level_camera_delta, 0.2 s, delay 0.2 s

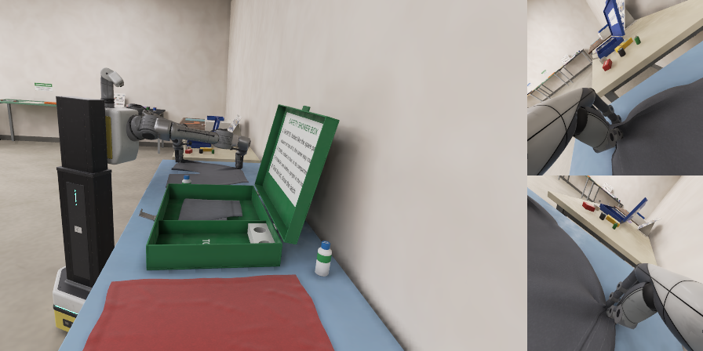R -139 538 2157, -2 100 6, -20 -6 98, 0, tips 17 41 134, 25 56 136, 3 54 135, -11 51 131. L -559 541 2199, -1 100 6, 22 6 -97, 0, tips 18 -46 132, 27 -59 137, 2 -53 134, -11 -50 131. Base. Camera 557, 2 26 96, 100 -8 0

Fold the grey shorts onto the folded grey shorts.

R501493498503500500500t506543476i494473486m502485492r500501500 L501480496502500501500t505463479i492529485m503511494r500498501 B500500500
